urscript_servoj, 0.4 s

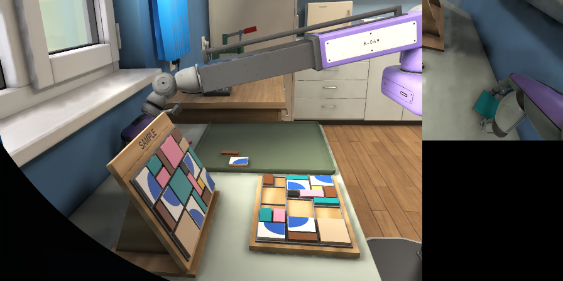R joints -8 80 308 24 -50 -42, 896 194 795, 0 0 -100, 77 64 0, 48, tips 16 16 122, 23 80 123, 6 78 123, -9 31 76, -17 31 67. Torso joints 630. Base. Camera 591 1180 1205, 9 -94 -33, -100 -8 -4
servoj([-0.1438, 1.4013, 0.308, 0.4190, -0.8736, -0.7301])
rq_move(124)
set_thumb([0.016, 0.016, 0.122])
set_index([0.023, 0.080, 0.123])
set_middle([0.006, 0.078, 0.123])
set_ring([-0.009, 0.031, 0.076])
set_little([-0.017, 0.031, 0.067])
set_torso([0.630])
set_base([0.000, 0.000, 0.0000])

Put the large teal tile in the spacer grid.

servoj([-0.1435, 1.4175, 0.305, 0.4148, -0.8870, -0.7225])
rq_move(167)
set_thumb([0.015, 0.027, 0.121])
set_index([0.023, 0.075, 0.123])
set_middle([0.006, 0.070, 0.122])
set_ring([-0.009, 0.029, 0.070])
set_little([-0.016, 0.030, 0.061])
set_base([0.000, 0.000, -0.0001])
